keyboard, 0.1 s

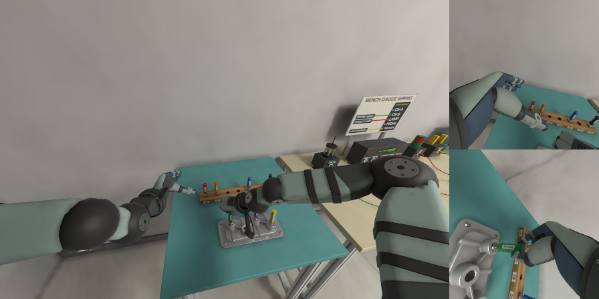R 23 522 376, 12 94 33, -93 -1 37, 8, tips 14 24 104, 14 52 106, 6 38 53, -9 37 46. L -121 330 344, 65 49 58, 65 4 -76, 81, tips 13 10 103, 18 -89 104, 3 -89 105, -11 -90 102. Base. Camera 643, 0 52 85, 100 0 0

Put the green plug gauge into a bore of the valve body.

R> a2 r14 w3 z3 thumb 0 -3 0 index 0 2 0
